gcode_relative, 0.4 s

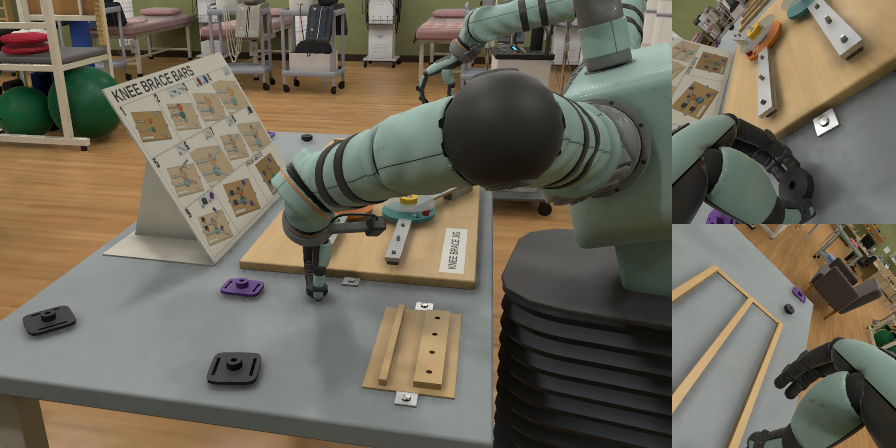R 493 -480 121, 0 0 -100, 100 0 0, 42, tips 13 12 105, 18 67 105, 3 67 105. L 430 307 16, 0 0 -100, -53 85 0, 23, tips 13 -20 104, 20 -55 105, 5 -56 105. Base. Camera 72 1031 432, 38 -85 -37, -91 -41 -1

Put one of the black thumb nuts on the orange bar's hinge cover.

T1 G91 G1 X0.0 Y0.0 Z0.0 A0.0 B0.0 C0.0 S42.3
T2 G91 G1 X3.3 Y-12.5 Z63.5 A0.0 B0.0 C2.5 S8.2
T2 M100 (middle) 0.2 1.0 -0.1
